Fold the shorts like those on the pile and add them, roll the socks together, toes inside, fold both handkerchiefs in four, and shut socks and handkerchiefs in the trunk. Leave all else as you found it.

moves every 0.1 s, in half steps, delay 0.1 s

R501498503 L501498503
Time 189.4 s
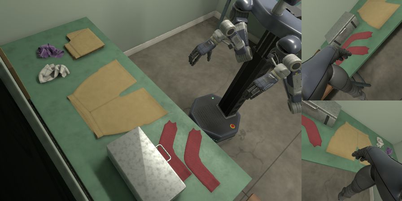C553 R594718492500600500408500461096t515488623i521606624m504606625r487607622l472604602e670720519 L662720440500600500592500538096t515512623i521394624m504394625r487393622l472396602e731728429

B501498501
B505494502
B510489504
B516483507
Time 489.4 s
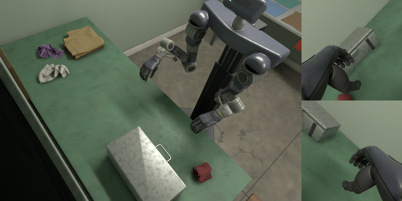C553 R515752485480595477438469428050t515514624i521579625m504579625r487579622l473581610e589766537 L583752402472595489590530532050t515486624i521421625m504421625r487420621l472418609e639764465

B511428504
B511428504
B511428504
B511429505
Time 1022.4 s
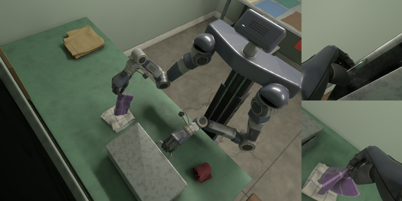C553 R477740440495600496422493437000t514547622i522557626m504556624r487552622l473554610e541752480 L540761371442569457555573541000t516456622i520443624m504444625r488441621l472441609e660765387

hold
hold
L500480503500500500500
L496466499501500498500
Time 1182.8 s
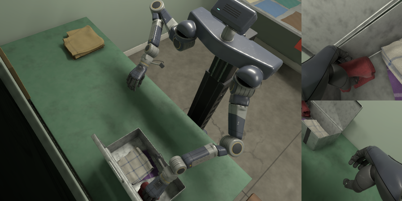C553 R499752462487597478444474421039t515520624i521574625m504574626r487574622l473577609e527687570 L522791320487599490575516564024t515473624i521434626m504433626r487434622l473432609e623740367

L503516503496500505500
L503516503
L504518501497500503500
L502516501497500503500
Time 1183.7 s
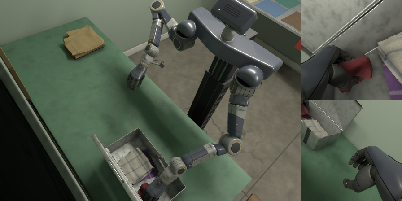C553 R499752462487597478444474421039t515520624i521574625m504574626r487574622l473577609e527687570 L522797320483598486574522563023t515472624i521434626m504434626r487434622l473432609e624744370

L504498501t500503500i500497500m500497500r500497500l500497500
Lt500504500i500496500m500496500r500495500l500495500
L506500502t500505500i500495500m500495500r500494500l500494500
L505498504501500498500
L505498504t500505500i500495500m500495500r500495500l500495500
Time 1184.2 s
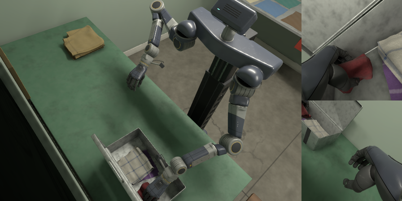C553 R499752462487597478444474421039t515520624i521574625m504574626r487574622l473577609e527687570 L523797321483598486574522564032t515477624i521430626m504430626r487429622l473427609e625745371

Lt500503500i500497500m500497500r500497500l500497500
L506500502501500498500t500506500i500494500m500494500r500495500l500495500
Lt500503500i500497500m500497500r500498499l500498500
L504498501501500498500t500506500i500494499m500494499r500494499l500495500
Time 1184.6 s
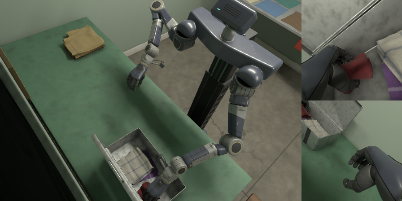C553 R499752462487597478444474421039t515520624i521574625m504574626r487574622l473577609e527687570 L524797321484598487574520564043t515482624i521424626m504424626r487424622l473421609e625745370

L505498504t500503500i500497499m500497499r500497500l500497500
L505496504501500498500t500506500i500495500m500495500r500494500l500494500
L505498504t501504500r500497500l500497500
L503498503501500498500t501505500i500495500m500495500r500495500l500495500
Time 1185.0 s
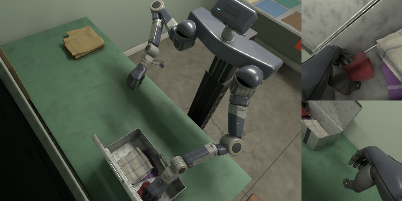C553 R499752462487597478444474421039t515520624i521574625m504574626r487574622l473577609e527687570 L524797322486598488575519564053t514487624i521419625m504419625r487418622l473416609e626744370

L505498504m500497500
L505498504501500498500t500505500i500495500m500495500r500495500l500495499
L505498504t500503500i500497500m500497500r500497500l500498500e501492493
L504498501501500498500t500505500i500495500m500495500r500495500l500498499e499492492
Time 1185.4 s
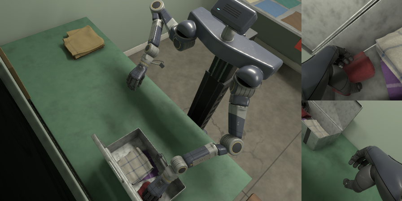C553 R499752462487597478444474421039t515520624i521574625m504574626r487574622l473577609e527687570 L525797322487599489575517564064t515492624i521413625m504414625r487413622l473411609e626744370

L504498501501500498500i500497500r500497500l500498500
L505498504501500498500t500505500i500495500m500495500r500495500l499495498
L505496504501500498500i500497500m500497500r500497500l500498500
L506498502501500498500t500505500i500495500m500495500r500495500l500496499
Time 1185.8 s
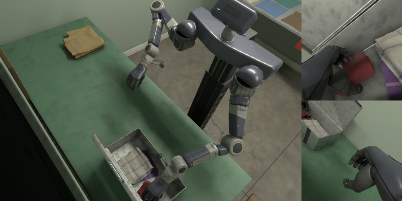C553 R499752462487597478444474421039t515520624i521574625m504574626r487574622l473577609e527687570 L525797323488599490575516564074t515497624i522408625m504409625r487408622l472407608e626743369

L504498501501500498500
L503498503
hold
Ll499498499
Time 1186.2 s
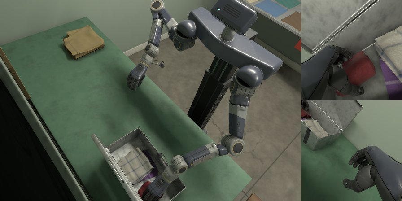C553 R499752462487597478444474421039t515520624i521574625m504574626r487574622l473577609e527687570 L526797323489599491575514564082t515502624i522405625m504405625r487404622l473406607e626743369

hold
L502496501i499501500
L503480503
L503462503t500499500i500501500m500501500r500501500l500498499
L503456503499500502500
L505456504t500498500r500503500l499500500
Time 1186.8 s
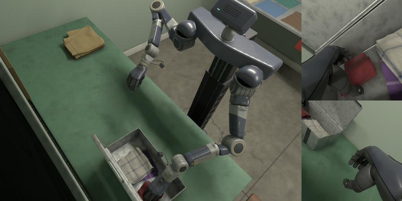C553 R499752462487597478444474421039t515520624i521574625m504574626r487574622l473577609e527687570 L526793323489599491575515564081t515502624i521405625m504405625r487404622l473406608e627743368

L505458504499500502500t500499500i500501500m500501500r500501500l499498499
L502458504t500499500r500503500l499500500
L501456506499502502500t500495500i500503500m500502500r500505500l500501501e503486487
L499456507499502502500t500497500i500503500m500503500r500503500l499499500e503484487
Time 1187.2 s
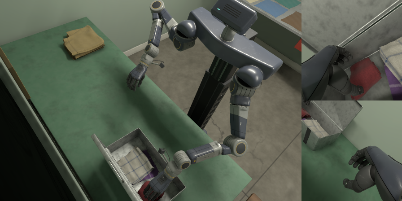C553 R499752462487597478444474421039t515520624i521574625m504574626r487574622l473577609e527687570 L526784324488599490575516564079t515500624i521406625m504406625r487407622l473409608e629741367

L498458509497500503500t500495500m500502500e500488490
L497458510497500503500t500489500i500506500m500504500r500501500l499500500
L497458510t500498500i500501500m500501500l500501500
L495458512499502502500t500494500i500504500m500503500r500503500l500502501
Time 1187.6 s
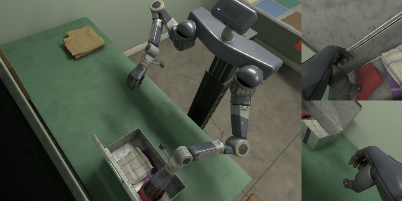C553 R499752462487597478444474421039t515520624i521574625m504574626r487574622l473577609e527687570 L526774326486598488575518563068t515493624i521410625m504409625r487410622l472408608e629739365

L494458513497502503500t500503500i500501500m500503500
L493462512
L496476507499500502500
hold
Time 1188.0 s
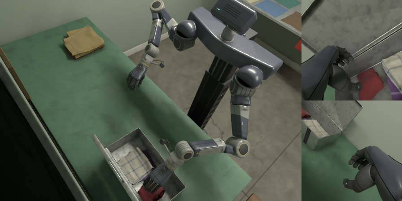C553 R499752462487597478444474421039t515520624i521574625m504574626r487574622l473577609e527687570 L524766328484598487575520562064t515492624i521413625m504412625r487413622l472410609e628737364

L502498501
hold
L502500501t500503500i500498500m500498500r500497500l500498499
L503504500
L506508499i500498500
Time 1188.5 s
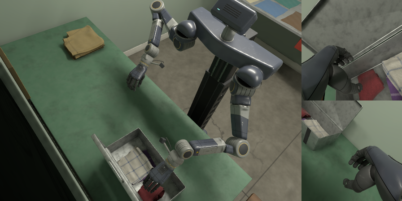C553 R499752462487597478444474421039t515520624i521574625m504574626r487574622l473577609e527687570 L523765328484598487575521562067t515494624i521412625m504412625r487411622l472410609e628737363

L507510498501498498500l501500500
L505510497l501500500
L505508497
L506508499501500498500
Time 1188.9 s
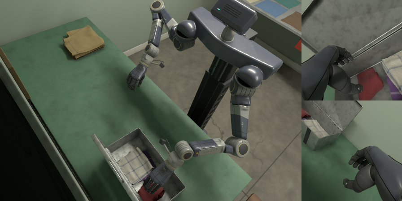C553 R499752462487597478444474421039t515520624i521574625m504574626r487574622l473577609e527687570 L524767328485598487575520563070t515496624i521411625m504411625r487410622l473409608e628737364

L506510499l499500500
L504510498501498498500t500502500i500497500m500497500r500498500l499498500
L505508497t500503500
L505508497t500502500
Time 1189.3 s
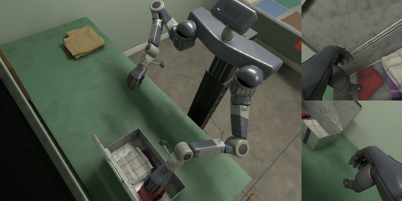C553 R499752462487597478444474421039t515520624i521574625m504574626r487574622l473577609e527687570 L525769327486598488575518564072t515497624i521409625m504409625r487409622l472407608e628738364

L505510497
L506510499503498500500l500498499
L506510499e500496497
L504508498501498498500
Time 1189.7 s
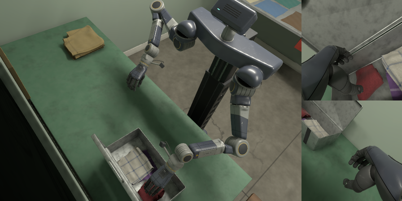C553 R499752462487597478444474421039t515520624i521574625m504574626r487574622l473577609e527687570 L526772327487599489574517565075t515498624i521408625m504408625r487408622l473409608e629739365

L504508498
L506510499t500502500i500498500m500498500r500498500l499496498
L506510499501500498500t500503500i500497500m500497500r500497500l499495498
L504510498501498498500i500498500
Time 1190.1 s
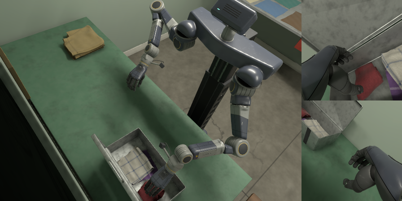C553 R499752462487597478444474421039t515520624i521574625m504574626r487574622l473577609e527687570 L527774326488599489574516565077t515499624i521407625m504407625r487407622l473409608e629739365

L503510500
L503510500
L504508498501498498500
L504508498
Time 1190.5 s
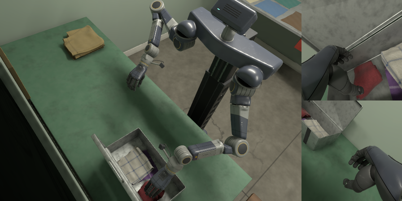C553 R499752462487597478444474421039t515520624i521574625m504574626r487574622l473577609e527687570 L527777326489599490573515566080t515501624i521406625m504405625r487405622l473407608e629739366

L504510498
L504510498501500498500t500502500i500498500m500498500r500498500l499496498
L503510500
L503508500
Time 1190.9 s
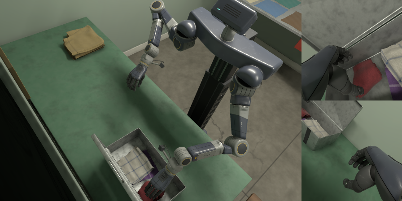C553 R499752462487597478444474421039t515520624i521574625m504574626r487574622l473577609e527687570 L527779325490599491573514567082t515502624i521405625m504404625r487404622l473406608e629740366

L504510501500498500500
L504510501501498498500
L502512501
L502510501
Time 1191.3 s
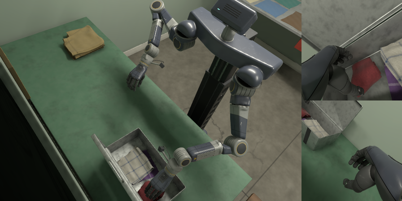C553 R499752462487597478444474421039t515520624i521574625m504574626r487574622l473577609e527687570 L528781325491599491573513568084t515503624i521404625m504404625r487404622l473406607e628740366

L502510501500498500500
L503510500501498498500
L503510500
L503508500
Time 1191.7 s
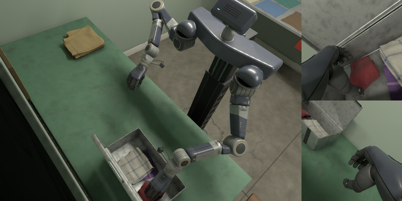C553 R499752462487597478444474421039t515520624i521574625m504574626r487574622l473577609e527687570 L528784325492599492572511568084t515503624i521404625m504404625r487404622l473406607e628741367

L502510501
L502510501
L503510500
L503510500
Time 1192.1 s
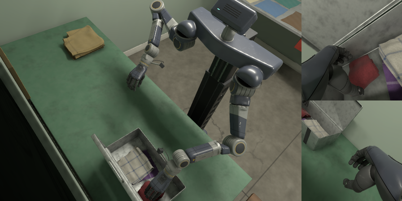C553 R499752462487597478444474421039t515520624i521574625m504574626r487574622l473577609e527687570 L528786325492599492572512568084t515503624i521404625m504404625r487404622l473406607e628742368

L503510500501498498500
L502510501i500499500m500499500r501499500
L503510500
L502510501r500499500
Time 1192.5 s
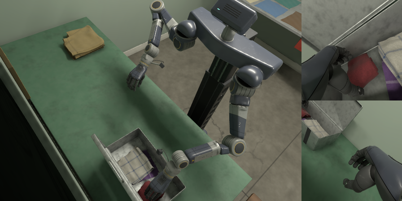C553 R499752462487597478444474421039t515520624i521574625m504574626r487574622l473577609e527687570 L528789325493599493572511569085t515503624i521403625m504403625r488403622l473406607e627742368

L502510501e500496497
L502510501
L503510500
L502510501
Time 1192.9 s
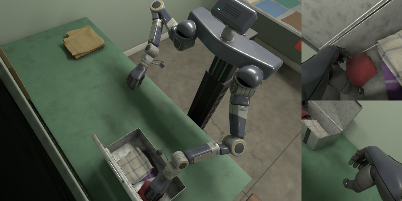C553 R499752462487597478444474421039t515520624i521574625m504574626r487574622l473577609e527687570 L528791325492599493572511569085t515503624i521403625m504403625r487403622l473406607e627742368

L503510500501500498500
L503510500t500501500l499496498
L502510501
L502510501
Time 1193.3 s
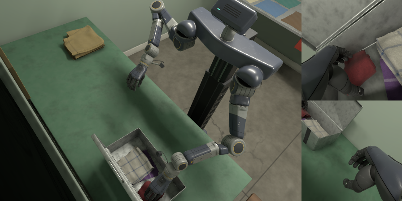C553 R499752462487597478444474421039t515520624i521574625m504574626r487574622l473577609e527687570 L528794325493600493572510569086t515504624i521403625m504403625r487403622l473406607e627743369

L502508501
L502508501
L502510501
L503512500503498500500
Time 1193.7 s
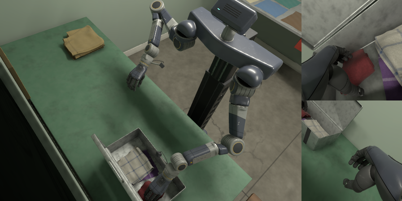C553 R499752462487597478444474421039t515520624i521574625m504574626r487574622l473577609e527687570 L528796325493600493572510569086t515504624i521403625m504403625r487403622l473406607e626743369

L503510500
L502508501
L503506503
hold
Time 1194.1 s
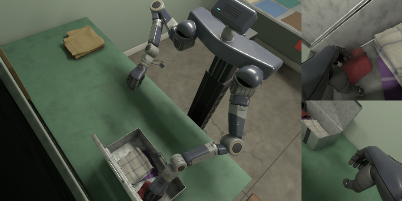C553 R499752462487597478444474421039t515520624i521574625m504574626r487574622l473577609e527687570 L528798325493600494571509570086t515504624i521403625m504403625r487403622l473406607e626744370

L503500500
hold
hold
Li499500500
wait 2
Lt500499500i500501500m501501500r500501500l500498499
Lt500497500i500502500m500501500r500506500l500501500
Lt500490501i500505501m500503500
Lt500496500i500502500m500502500l499500500
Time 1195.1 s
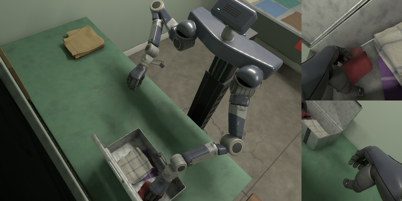C553 R499752462487597478444474421039t515520624i521574625m504574626r487574622l473577609e527687570 L528799325493600494571509570085t515503624i521403625m504403625r487404622l473407608e626744370

Lt500491501i500506501m500504501r500503500l499499500
Lt500501500i500499500m500501501r500502500
Lt500494500i500503500m500503500r500502500
Lt500489499i500506500m500504499
